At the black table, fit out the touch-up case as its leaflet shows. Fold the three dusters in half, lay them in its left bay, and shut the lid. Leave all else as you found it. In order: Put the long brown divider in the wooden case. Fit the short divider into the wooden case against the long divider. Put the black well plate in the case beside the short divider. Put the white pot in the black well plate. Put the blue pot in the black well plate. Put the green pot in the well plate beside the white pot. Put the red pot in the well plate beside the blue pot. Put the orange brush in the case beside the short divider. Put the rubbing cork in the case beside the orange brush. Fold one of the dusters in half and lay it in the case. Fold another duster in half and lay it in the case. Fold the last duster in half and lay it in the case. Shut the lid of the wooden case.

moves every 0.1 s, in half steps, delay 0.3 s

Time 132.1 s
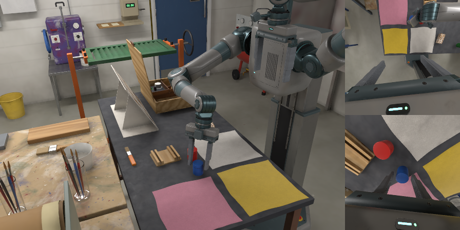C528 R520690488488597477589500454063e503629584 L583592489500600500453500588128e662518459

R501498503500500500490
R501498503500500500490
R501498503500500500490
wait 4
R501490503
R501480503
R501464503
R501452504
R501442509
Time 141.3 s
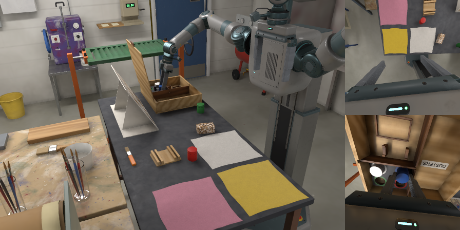C528 R471684684476597491537500407043e550585737 L583591490500600500453500588128e662518458

R503514499
hold
R504502499
hold
hold
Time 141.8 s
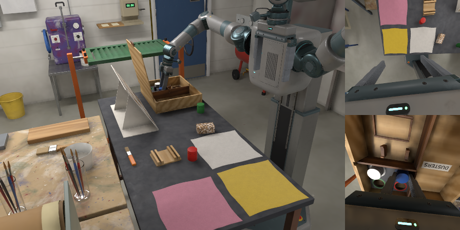C528 R471687684476597491537500407043e548586737 L583591490500600500453500588128e662518458

hold
R504498499500500500510
R504498499500500500507
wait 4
R503498499
hold
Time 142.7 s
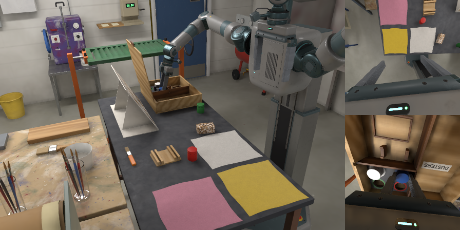C528 R471687685476597491537500407049e549586737 L583591490500600500453500588128e662518458

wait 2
R503490499
R503480499
R503462499
R503450497
R504442493500498500500e513496504
R509440486500494500506e513498504
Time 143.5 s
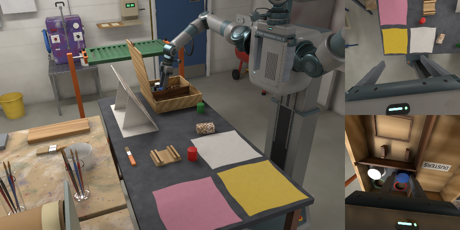C528 R471685685476597491537500407049e549585737 L583591490500600500453500588128e662518458

R517434468500488500500e511496504
R525428447497480501500e511496504
R531440443498472499500
R528460446497464501503
R525480449498458499500
